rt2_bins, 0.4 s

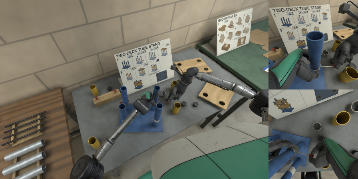R 465 -245 91, -40 80 -44, 44 -25 -86, 2, tips 15 33 124, 16 57 126, 7 45 62, -10 43 56, -22 42 51. L 499 -161 99, -12 -53 -84, -99 15 5, 36, tips 15 -20 124, 24 -71 125, 6 -71 125, -10 -43 56, -22 -42 51. Base. Camera 161 112 770, 56 -24 -79, -44 -90 -4

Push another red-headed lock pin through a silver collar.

0 128 129 128 128 128 128 255 128 128 128 128 128 128 128 128 128 128 128 128 128 128 128 128 128 128 128 128 128 198 128 128 128 128 128 128 128 128 128 128 128 128 128 128 128 128 128 128
